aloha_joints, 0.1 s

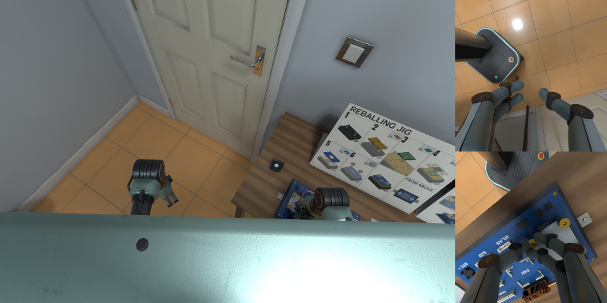R joints -26 9 103 9 -77 -25, 254 -284 46, -1 0 -100, 89 46 -1, 0, tips 0 -10 145, 12 12 146, -12 -2 142. L joints -18 -3 104 -4 -88 -140, 306 231 82, -3 3 -100, 77 64 -1, 24, tips 0 21 145, 12 -20 147, -12 -20 146. Torso joints 932. Base. Camera 111 1 872, 44 1 -90, 3 -100 0
[-0.311, -0.046, 1.816, -0.070, -1.537, -2.452, 0.19, 0.000, 0.021, 0.145, 0.012, -0.020, 0.147, -0.012, -0.020, 0.146, -0.457, 0.163, 1.791, 0.149, -1.342, -0.441, 0.00, 0.000, -0.010, 0.145, 0.012, 0.012, 0.146, -0.012, -0.002, 0.142, 0.932, 0.000, 0.000, 0.000]

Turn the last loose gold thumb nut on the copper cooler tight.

[-0.309, -0.047, 1.814, -0.071, -1.537, -2.452, 0.19, 0.000, 0.021, 0.145, 0.012, -0.020, 0.147, -0.012, -0.020, 0.147, -0.457, 0.166, 1.791, 0.156, -1.333, 0.084, 0.00, 0.000, 0.004, 0.138, 0.012, -0.001, 0.141, -0.012, -0.003, 0.141, 0.932, 0.000, 0.000, 0.000]
